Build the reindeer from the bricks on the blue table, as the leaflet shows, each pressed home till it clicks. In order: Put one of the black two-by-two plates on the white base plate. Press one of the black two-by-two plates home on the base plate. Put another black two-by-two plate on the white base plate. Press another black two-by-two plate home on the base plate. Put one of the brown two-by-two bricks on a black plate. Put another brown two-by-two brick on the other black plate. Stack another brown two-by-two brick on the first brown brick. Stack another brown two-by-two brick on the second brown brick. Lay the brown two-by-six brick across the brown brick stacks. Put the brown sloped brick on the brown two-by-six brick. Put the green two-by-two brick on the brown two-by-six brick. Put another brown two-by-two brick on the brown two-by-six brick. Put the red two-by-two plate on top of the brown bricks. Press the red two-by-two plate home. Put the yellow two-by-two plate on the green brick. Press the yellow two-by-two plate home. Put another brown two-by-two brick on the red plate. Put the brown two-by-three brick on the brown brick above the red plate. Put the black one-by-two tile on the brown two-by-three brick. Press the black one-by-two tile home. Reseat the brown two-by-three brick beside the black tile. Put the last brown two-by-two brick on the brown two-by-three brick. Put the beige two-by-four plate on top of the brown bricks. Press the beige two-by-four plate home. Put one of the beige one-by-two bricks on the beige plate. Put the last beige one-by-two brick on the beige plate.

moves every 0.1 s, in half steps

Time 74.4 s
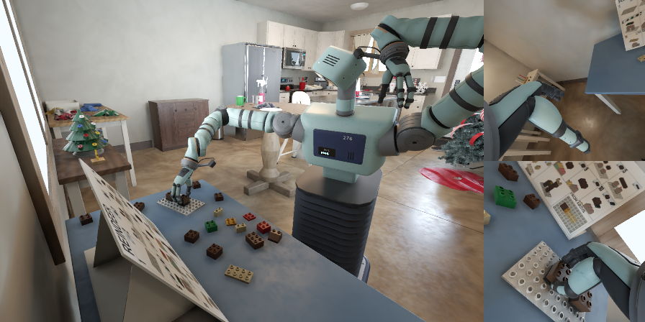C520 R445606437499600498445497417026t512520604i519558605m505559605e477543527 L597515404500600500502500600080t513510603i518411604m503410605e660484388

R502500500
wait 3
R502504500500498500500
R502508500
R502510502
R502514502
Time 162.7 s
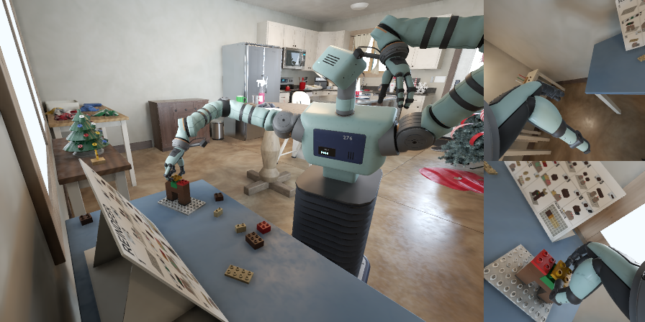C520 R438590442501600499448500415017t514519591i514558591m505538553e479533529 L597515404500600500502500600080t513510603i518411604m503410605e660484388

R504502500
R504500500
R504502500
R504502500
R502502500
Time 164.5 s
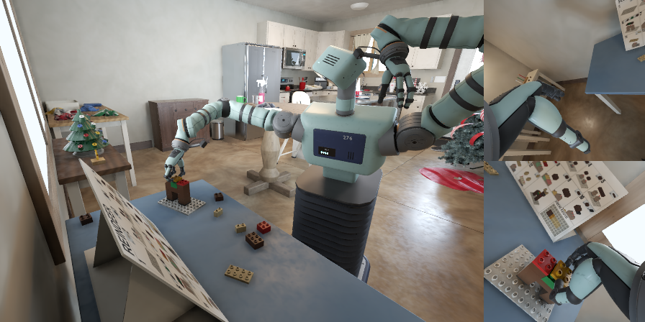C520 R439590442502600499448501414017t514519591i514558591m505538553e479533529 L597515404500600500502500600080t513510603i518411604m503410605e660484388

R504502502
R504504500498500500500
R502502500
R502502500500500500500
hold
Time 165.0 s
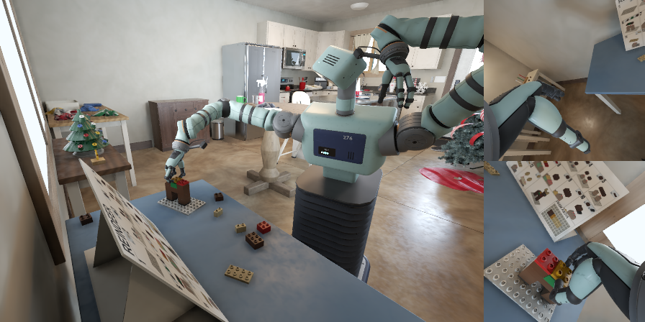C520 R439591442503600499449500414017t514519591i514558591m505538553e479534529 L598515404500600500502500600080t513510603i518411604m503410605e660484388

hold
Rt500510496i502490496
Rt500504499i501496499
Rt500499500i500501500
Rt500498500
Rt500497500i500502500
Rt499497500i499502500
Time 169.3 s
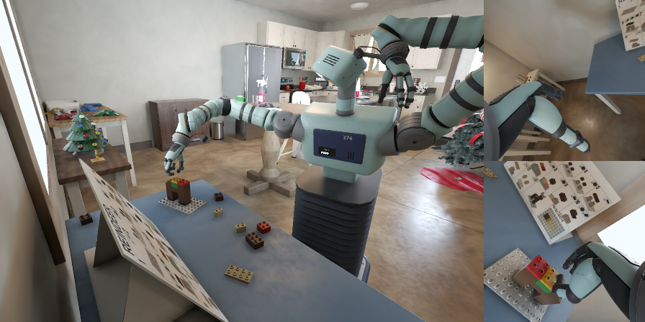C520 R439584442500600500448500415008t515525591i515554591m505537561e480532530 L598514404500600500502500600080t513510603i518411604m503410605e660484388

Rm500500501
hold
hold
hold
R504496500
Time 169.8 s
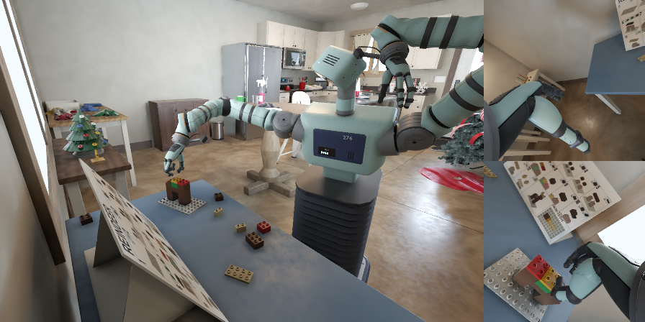C520 R439584442500600500448500415011t514523590i514556591m505537562e480532530 L597515404500600500502500600080t513510603i518411604m503410605e660484388

R504496500
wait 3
Rt500499501i500501502
Rt501494507i500508509m499501510
Rt501484513i500520513m499512529
Rt500474512i504527510m499531539
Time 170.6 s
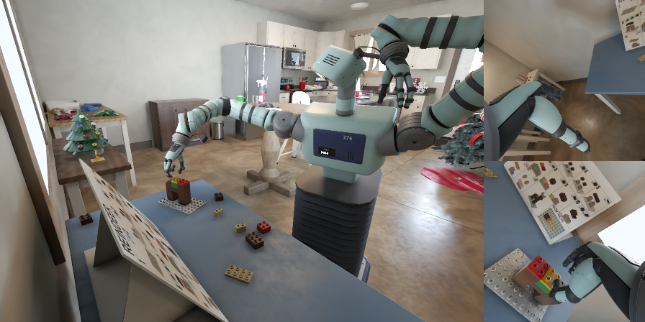C520 R439584442500600500448500415018t515519595i514562598m505536569e480532530 L597515404500600500502500600080t513510603i518411604m503410605e660484388

Rt500473506m500548531
Rt498482500i503510500m501537514
Rt498492499i503505499m501523502
Rm501511499
hold
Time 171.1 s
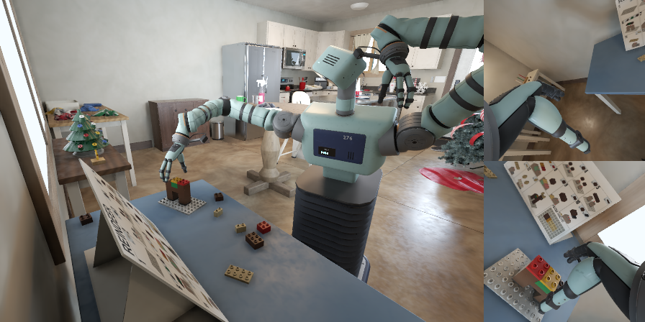C520 R439584442500600500448500415081t513490603i519589604m505586605e480532530 L597515404500600500502500600080t513510603i518411604m503410605e660484388

Rt500499500
R504492500t500506501i500497501m500496500
R506476500t500511501i500492501m500490500
R514462503500496500500t500513501i500489501m500487500
R536468508500484500500i500488500m500487500
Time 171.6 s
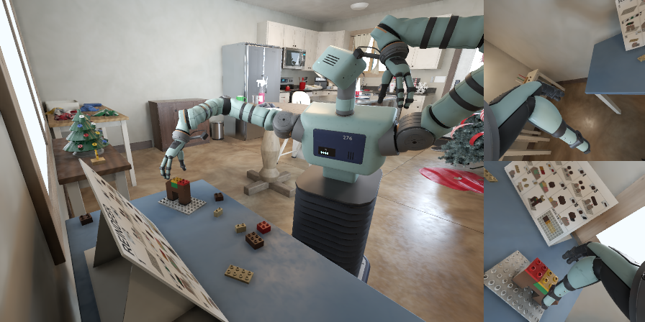C520 R440581442500600500449500414070t512498604i520581606m505580605e480530530 L597515404500600500502500600080t513510603i518411604m503410605e660484388

R556482510500472500500t500507500i500489499m500488500
R566498511500468500500i500489500m500495501
R568510511500466500500t500502498i500495500m500495500
R568520511500466500500t500506499i500496500
R566522511500466498500t500504500i500497500m500496499
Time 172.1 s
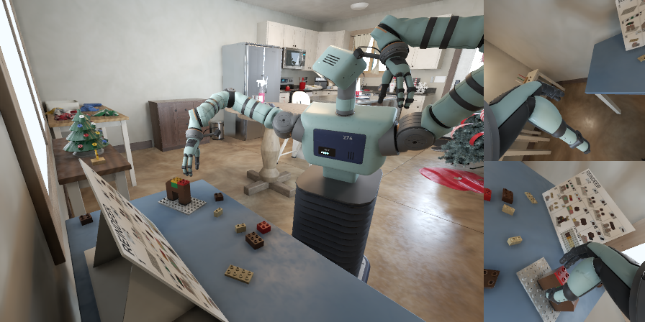C520 R456581445499600500476500403048t513507604i520568605m505568605e486522535 L597515404500600500502500600080t513510603i518411604m503410605e660484388

R564526511500466498500t500501500i500499500m500499500
R564528511500466498500t500503500i500499500m500499500
R560532511500466498500t501512499i500495499m500495499
R554538510500466500500t500502500i501500500m500500501
R548546508500466500500t500499500m500501500
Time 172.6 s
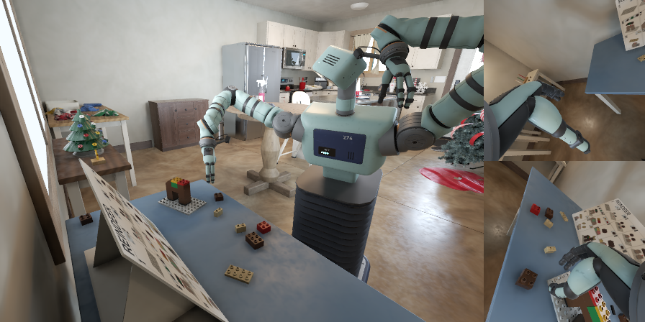C520 R472591447499600500508500400036t513516604i520564605m505564605e487521536 L597515404500600500502500600080t513510603i518411604m503410605e660484388

R538550506500466500500
R524550505500472498500i500501500m500501500
R512544503500480498500
R506526502500490500500
hold
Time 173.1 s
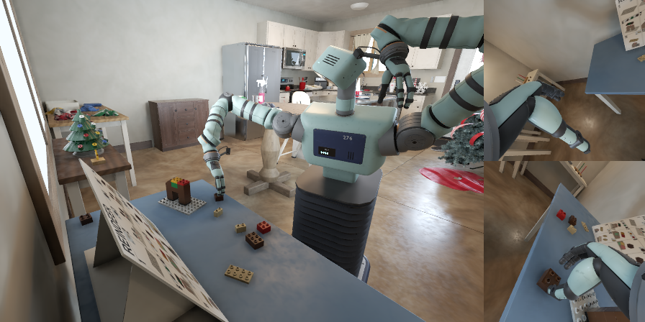C520 R478603448500600500530500404042t513512604i520566605m505567605e483527534 L597515404500600500502500600080t513510603i518411604m503410605e660484388

hold
hold
R500514502
R498532504t500501500
R498532502t500505500i499498500m500498500
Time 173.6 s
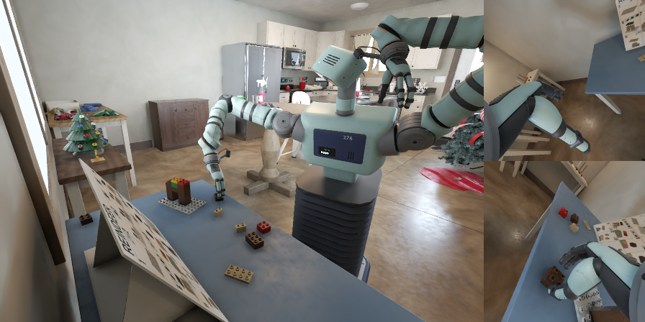C520 R477607448500600500529500404042t513512604i520566605m505567605e482529533 L597515404500600500502500600080t513510603i518411604m503410605e660484388

R500520502t500501500i500499500m500499500
R502508502m500499500
hold
hold
Rt500502500i500497500m500497500
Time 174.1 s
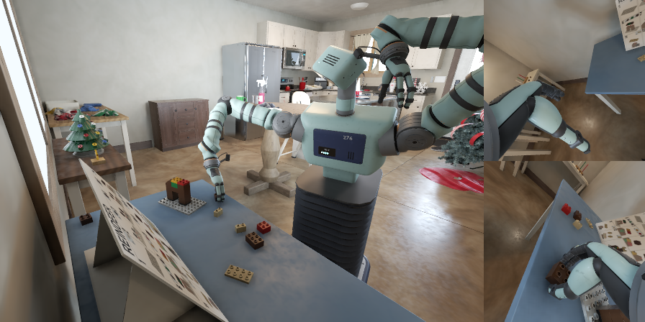C520 R477610448500600500529500404039t513513604i520565605m505565605e481531533 L597515404500600500502500600080t513510603i518411604m503410605e660484388

Rt500505500i500495500m500495500
Rm500495500
Rt500504500i500495500m500495500
Rt500504500i500495500m500495500
Rt500499500i500495500m500495500
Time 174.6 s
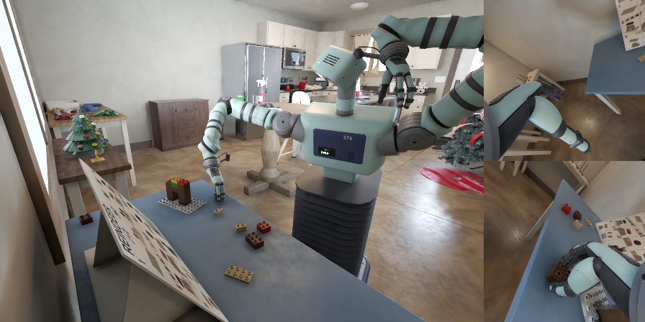C520 R477610448500600500529500404029t513517605i520559605m505559606e481531533 L597515404500600500502500600080t513510603i518411604m503410605e660484388

Rt500505499i499498499m500498499
Rt501517496i499495498m500494497
Rt503527492i498491497m500491496
Rt503527491i499489497m500489496
Ri499487496m499487495
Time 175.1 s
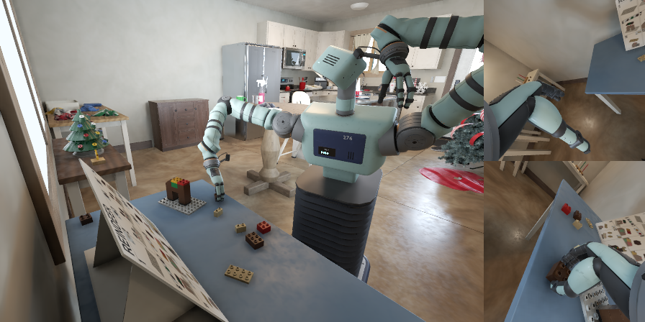C520 R477610448500600500529500404026t513520604i520558605m506558605e481531533 L597515404500600500502500600080t513510603i518411604m503410605e660484388

hold
hold
hold
R502472500500502500500
R500444500500506500500
R496430498500520502500
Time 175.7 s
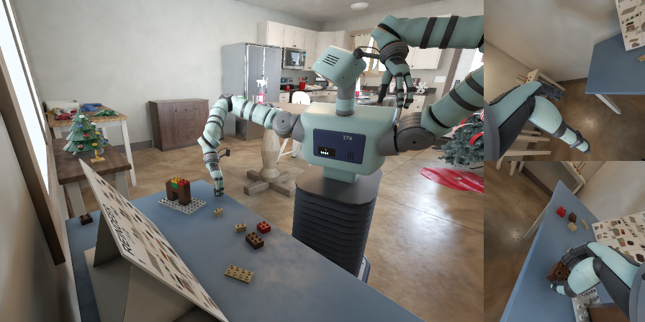C520 R477605448500600500527500404026t513520604i520558605m505558605e483528534 L597515404500600500502500600080t513510603i518411604m503410605e660484388

R490424496500532500500
R480426493500536500500
R470430491500538500500
R457438486500538500500
R447448484500538500500
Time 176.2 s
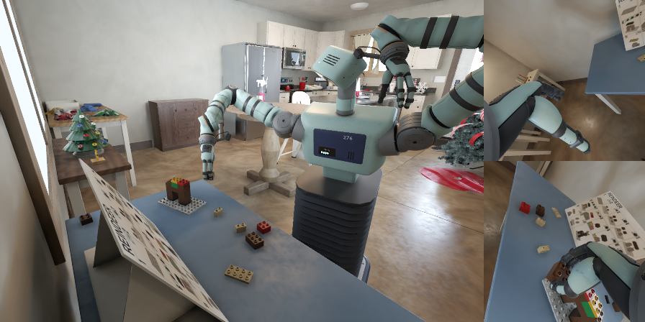C520 R468585445500600500491500400026t513520604i520558605m505558605e488519536 L597515404500600500502500600080t513510603i518411604m503410605e660484388

R441460481498538500500
R435468479498540502500
R431478479500540502500
R433488479500538502500
R449508484498532502500
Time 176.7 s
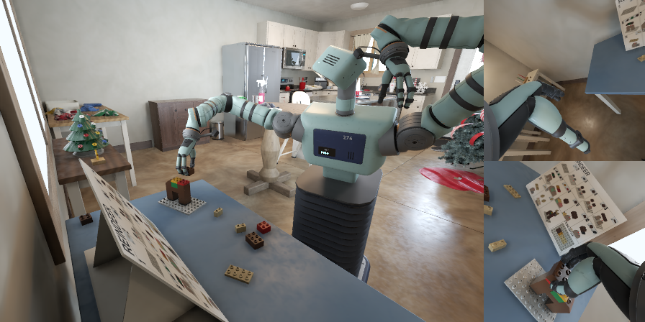C520 R450580440500600500456500410026t513520604i520558605m505558605e482528532 L597515404500600500502500600080t513510603i518411604m503410605e660484388

R468524489498524502500e483530479
R486520493500514502500e489518484
hold
hold
hold
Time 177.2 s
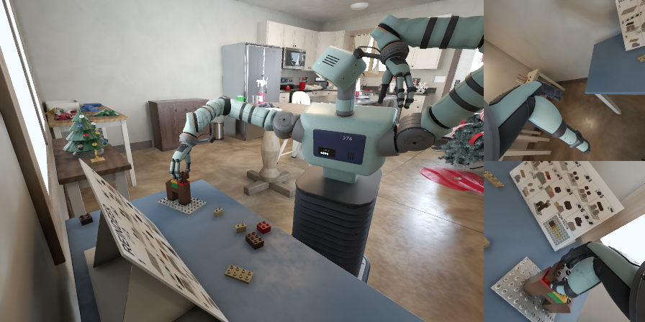C520 R446583438499600499448499414026t513520604i520558605m505558605e480531529 L597515404500600500502500600080t513510603i518411604m503410605e660484389

R504502502
R504506500
R502506500
R502504500
R502502500
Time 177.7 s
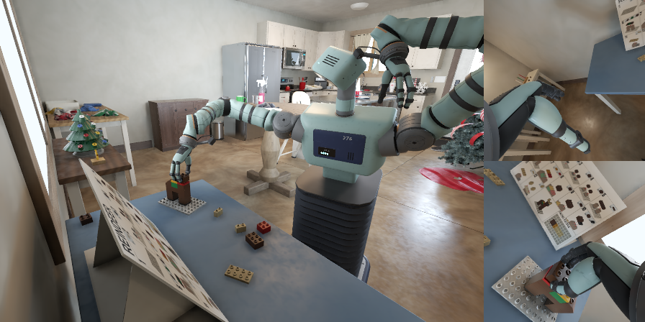C520 R446585438499600499448499414026t513520604i520558605m505558605e480532529 L597515404500600500502500600080t513510603i518411604m503410605e660484389

hold
R504498502502500500500
Rt501526491
hold
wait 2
R502502500
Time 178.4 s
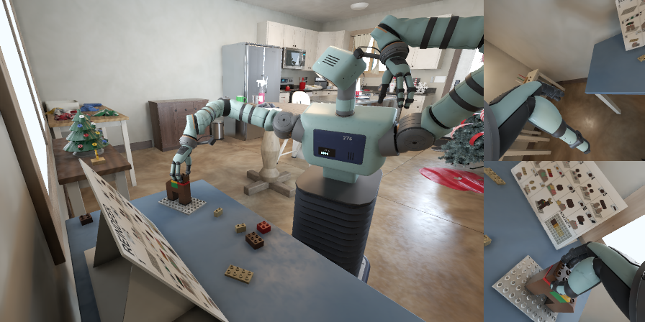C520 R446586438499600500448500414026t512520604i520558605m505558605e480532529 L597515404500600500502500600080t513510603i518411604m503410605e660484389

R502506500
R502510500
R502512500
R502512502
R502512502
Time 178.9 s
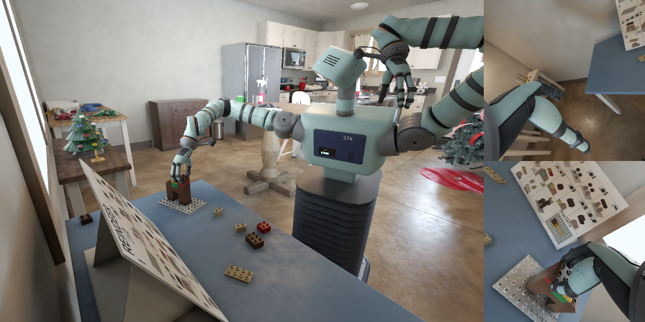C520 R447587438499600500448499414026t512520604i520558605m505558605e479533529 L598515404500600500502500600080t513510603i518411604m503410605e660484388

R502512502500500500500
hold
R502504502
R502496500
hold
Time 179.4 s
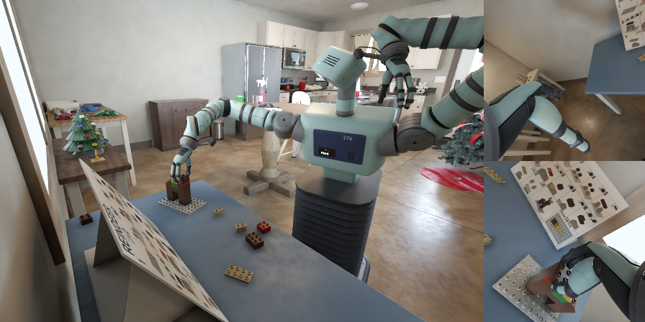C520 R447587438499600500448500414026t512520604i520558605m505558605e479533529 L597515403500600500502500600080t513510603i518411604m503410605e660484388

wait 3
R502498502t502520494i498490498m500490497
Rt501507498i499497499m500497499
Rt500499500i500501500m500501500
Rt500499500
Rt500498500i501501500m500501500
